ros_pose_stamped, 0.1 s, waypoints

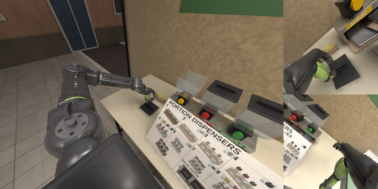R 330 -297 329, 0 0 -100, 100 1 0, 96, tips 15 -26 115, 21 120 115, 4 120 116, -13 121 113, -28 116 93. L 458 382 90, 0 0 -100, -100 1 0, 26, tips 15 -26 124, 24 -67 125, 7 -68 125, -10 -40 66, -21 -39 59. Base. Head 47 43. Camera 78 61 615, 50 53 -68, 73 -68 0
right_pose: {position: {x: 0.3297, y: -0.2971, z: 0.3289}, orientation: {x: -0.705, y: -0.709, z: 0.000, w: 0.003}}
right_gripper: {position: 0.0960}
right_thumb: {thumb_x: 0.0151, thumb_y: -0.0261, thumb_z: 0.1149}
right_index: {index_x: 0.0208, index_y: 0.1198, index_z: 0.1150}
right_middle: {middle_x: 0.0035, middle_y: 0.1201, middle_z: 0.1162}
right_ring: {ring_x: -0.0129, ring_y: 0.1209, ring_z: 0.1128}
right_little: {little_x: -0.0278, little_y: 0.1161, little_z: 0.0932}
left_pose: {position: {x: 0.4581, y: 0.3815, z: 0.0895}, orientation: {x: -0.703, y: 0.711, z: -0.001, w: 0.002}}
left_gripper: {position: 0.0262}
left_thumb: {thumb_x: 0.0148, thumb_y: -0.0263, thumb_z: 0.1239}
left_index: {index_x: 0.0237, index_y: -0.0674, index_z: 0.1251}
left_middle: {middle_x: 0.0066, middle_y: -0.0676, middle_z: 0.1254}
left_ring: {ring_x: -0.0098, ring_y: -0.0401, ring_z: 0.0660}
left_little: {little_x: -0.0211, little_y: -0.0386, little_z: 0.0593}
base: {forward: 0.0000, left: 0.0000, turn_left: 0.000}
head: {pan: 0.818, tilt: 0.751}

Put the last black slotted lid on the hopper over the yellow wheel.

right_pose: {position: {x: 0.3292, y: -0.2969, z: 0.3290}, orientation: {x: -0.705, y: -0.709, z: 0.000, w: 0.003}}
right_index: {index_x: 0.0208, index_y: 0.1206, index_z: 0.1147}
right_middle: {middle_x: 0.0035, middle_y: 0.1200, middle_z: 0.1162}
right_ring: {ring_x: -0.0128, ring_y: 0.1209, ring_z: 0.1127}
right_little: {little_x: -0.0287, little_y: 0.1178, little_z: 0.0915}
left_pose: {position: {x: 0.4585, y: 0.3817, z: 0.0787}, orientation: {x: -0.704, y: 0.711, z: -0.001, w: 0.003}}
left_gripper: {position: 0.0256}
left_thumb: {thumb_x: 0.0150, thumb_y: -0.0262, thumb_z: 0.1239}
left_index: {index_x: 0.0237, index_y: -0.0680, index_z: 0.1251}
left_ring: {ring_x: -0.0099, ring_y: -0.0401, ring_z: 0.0662}
left_little: {little_x: -0.0208, little_y: -0.0386, little_z: 0.0593}
base: {forward: -0.0001, left: 0.0001, turn_left: -0.001}
head: {pan: 0.805, tilt: 0.751}
